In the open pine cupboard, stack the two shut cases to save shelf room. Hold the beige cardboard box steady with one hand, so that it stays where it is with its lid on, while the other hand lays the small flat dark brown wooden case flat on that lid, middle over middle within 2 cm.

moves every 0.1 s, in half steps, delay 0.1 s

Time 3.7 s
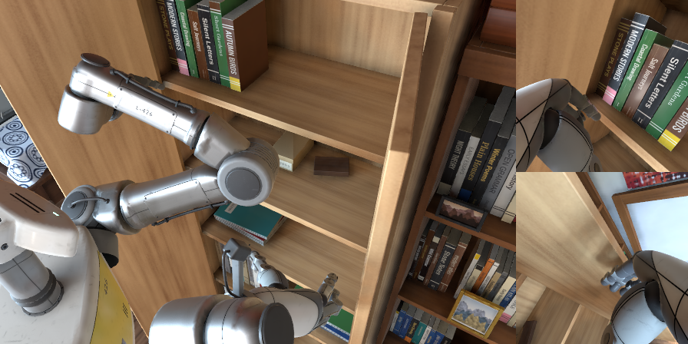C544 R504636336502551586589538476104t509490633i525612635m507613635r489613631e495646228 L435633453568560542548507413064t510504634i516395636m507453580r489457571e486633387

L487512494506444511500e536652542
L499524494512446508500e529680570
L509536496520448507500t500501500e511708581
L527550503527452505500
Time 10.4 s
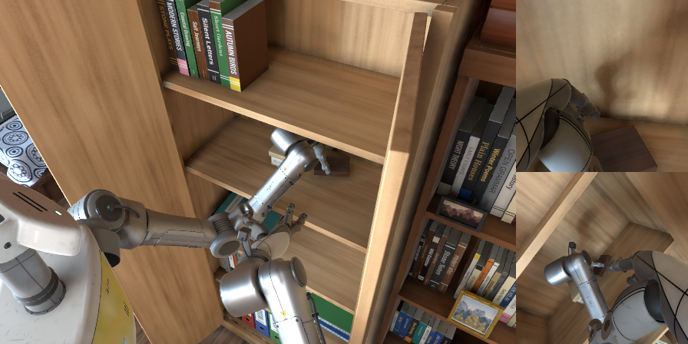C544 R487675397457523587588530536096t517539632i527636623m505666610r485637622e512690270 L542722489551586494485502401065t510505634i516393635m507453580r489457571e457738432

Rt500501499 L506520497
L504516497
L503514495
Rt500501500 L501510496
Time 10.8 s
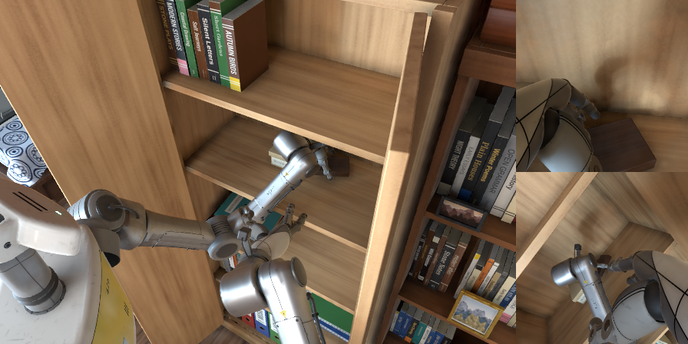C544 R487675397457523587588530536095t517540631i527636623m505666610r485637622e512690270 L544727489551586494485502401065t510505634i516393635m507453580r489457571e456740431

Rt500501500
hold
Rt500499500
Rt500499500
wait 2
L496496499
hold
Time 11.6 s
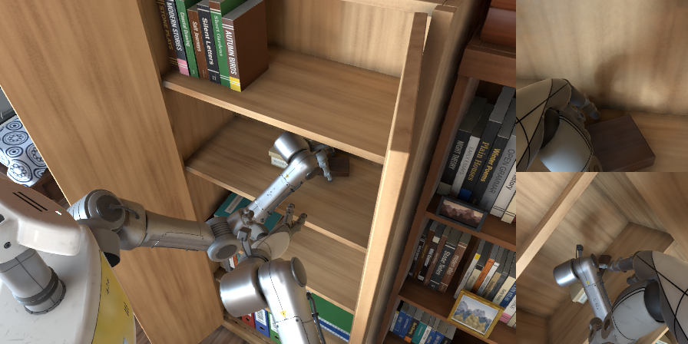C544 R487675397457523587588530536095t517540631i527636623m505666610r485637622e512690270 L544728489551586494485502401065t510505634i516393635m507453580r489457571e455741430

hold
hold
Lt501497500i500505500
Lt501493500i500508500
Lt502490500i500511500
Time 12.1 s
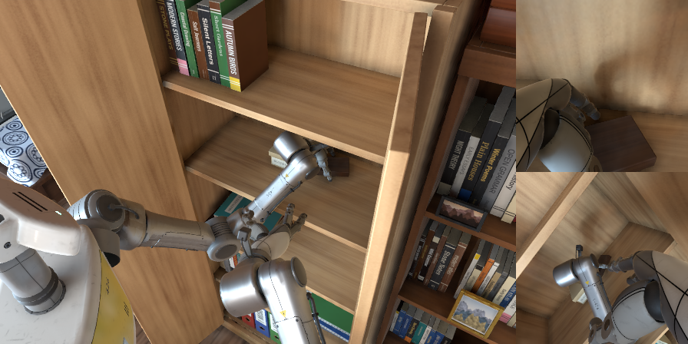C544 R487675397457523587588530536095t517540631i527636623m505666610r485637622e512690270 L544728489551586494485502401062t510503634i516396635m507453580r489457571e455741430

Lt502490500i500510500
Lt502490500i500511500
Lt502489500i500506500
Lt500499500i500501500
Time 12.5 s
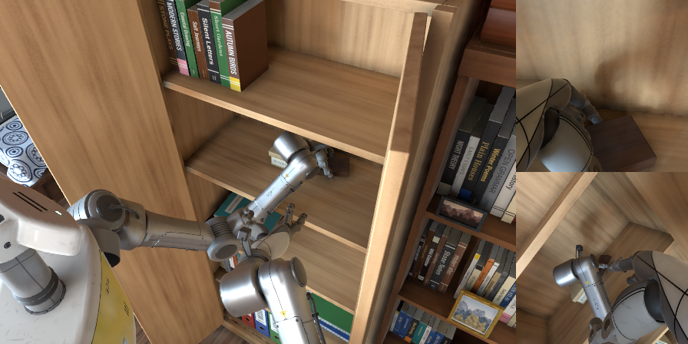C544 R487675397457523587588530536095t517540631i527636623m505666610r485637622e512690270 L544728489551586494485502401045t512491634i516408635m507453580r489457571e455741430

Lt500494500i501508500m500500499r500500499
Lt500487499i501516499m500500496r500500497
Lt501481499i502521499
Lt501481499i501519499m500500497r500500497
Lt501479498i501519498m500500497r500500497
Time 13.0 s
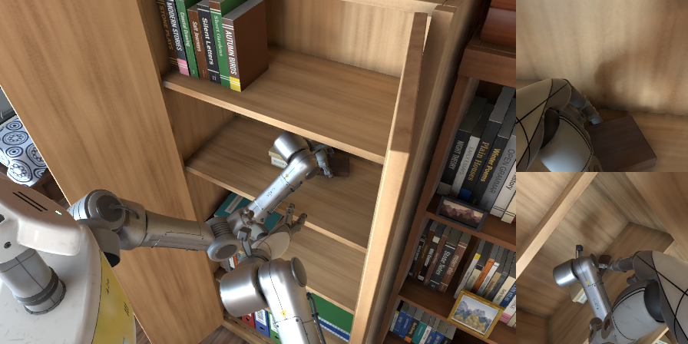C544 R487675397457523587588530536095t517540631i527636623m505666610r485637622e512690270 L544728489551586494485502401043t512491634i516410635m507453577r489457569e455741430

Lt501480498m500500497r500500497
Lt501480498m500500497r500500497
Lt501480498m500500497r500499497
L497490496502500500500t501480498m500500497r500499497
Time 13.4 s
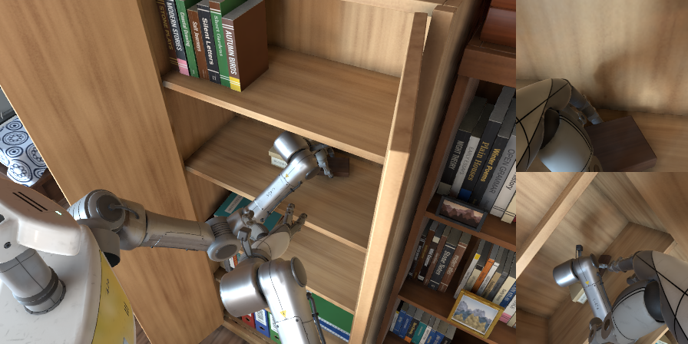C544 R487675397457523587588530536095t517540631i527636623m505666610r485637622e512690270 L544728489551586494485502401043t512490634i516410635m507453573r489456565e455741430

L497480496t501480498m500500497r500499497
R496506511502498500500 L497462496506500499500t501480498m500500497
R494522534506496497500 L495442497510500498500t501480498m500499498r500499498
R494542558511496494500 L488428500514504497500t501480498i502519498m500499498
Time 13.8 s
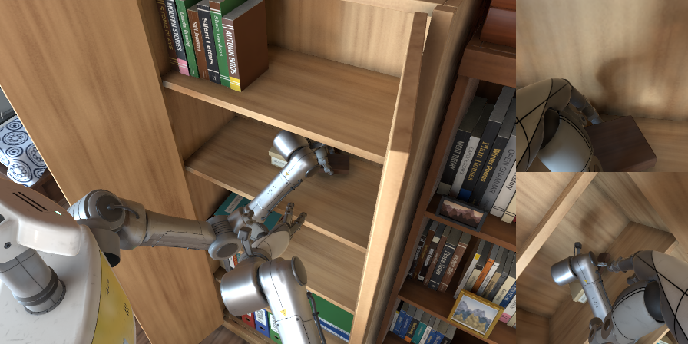C544 R487676398456523587588530537095t517540631i527636623m505666610r485637622e512691270 L544723489552586496485505401043t512490634i516410635m507453569r489455562e456740431

R495556574515496493500 L475422509518510497500t501480498m500499499r500498499
R493566585517496495500 L456434524518516497500t501480498
R492568589517498493500 L434454541512524498500t501480498
R492568591517498491500 L420476549506530499500t501480498e448508560
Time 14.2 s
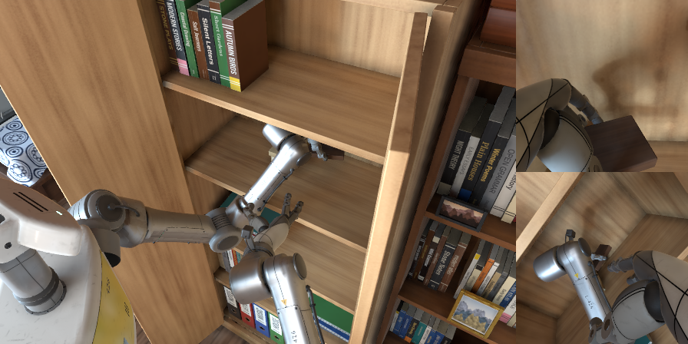C544 R486688414453516587588522543095t517540631i527636623m505666610r485637622e509703281 L538710492553585502478516404043t512490634i517410636m507452568r489453560e456737436

R495568592515500491500 L416488552500532500500t501480498
R501566593512498490500 L422496549496530501500t501480498
R509562594508496486500 L431500545492526501500t501480498
R519558594505496483500 L445504534491522504500t501480498
